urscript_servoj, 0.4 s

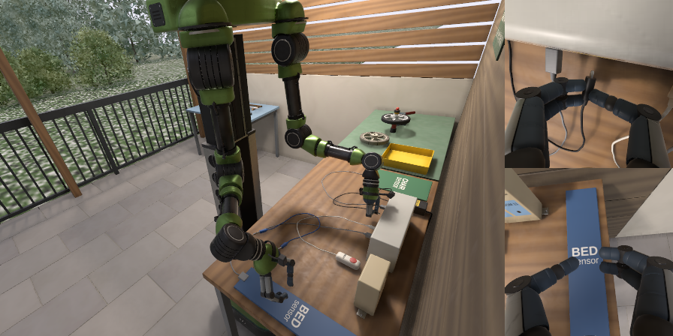R joints 49 -12 106 52 -102 36, 413 -379 926, 59 -1 -81, -2 -100 0, 26, tips 0 -22 129, 12 21 131, -12 21 131. L joints -1 0 88 29 -78 87, 501 185 844, 16 19 -97, 6 -98 -18, 4, tips 0 9 126, 12 -12 131, -12 -13 130. Torso joints 755. Base. Camera 634 -726 1574, -57 65 -50, 78 61 -9
servoj([0.8505, -0.2170, 1.8531, 0.9038, -1.7798, 0.6362]) # right
rq_move(203) # right
set_thumb([0.000, -0.022, 0.129]) # right
set_index([0.012, 0.021, 0.131]) # right
set_middle([-0.012, 0.021, 0.131]) # right
servoj([-0.0242, 0.0012, 1.5387, 0.5119, -1.3663, 1.5207]) # left
rq_move(247) # left
set_thumb([0.000, 0.009, 0.126]) # left
set_index([0.012, -0.012, 0.131]) # left
set_middle([-0.012, -0.013, 0.130]) # left
set_torso([0.755])
set_base([0.000, 0.000, 0.0000])

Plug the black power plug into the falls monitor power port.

rq_move(202) # right
set_index([0.012, 0.022, 0.130]) # right
set_middle([-0.012, 0.022, 0.131]) # right
servoj([-0.0306, 0.0537, 1.4786, 0.5006, -1.3285, 1.5795]) # left
rq_move(255) # left
set_thumb([0.000, -0.008, 0.114]) # left
set_index([0.012, 0.006, 0.120]) # left
set_middle([-0.012, 0.004, 0.120]) # left
